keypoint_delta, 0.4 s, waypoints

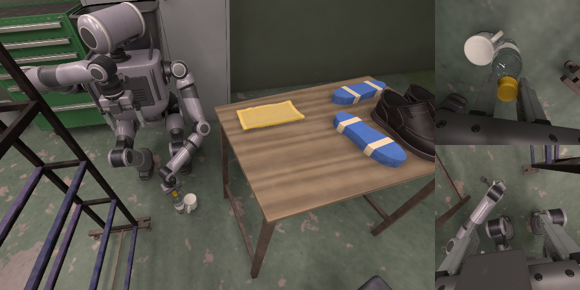R -348 457 578, 0 100 0, -99 0 -13, 94. L -296 1009 622, -2 100 7, -82 3 -57, 31. Camera 1238, -4 71 70, 100 5 0

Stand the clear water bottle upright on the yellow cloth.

R500500500 L585499559503500506493500500
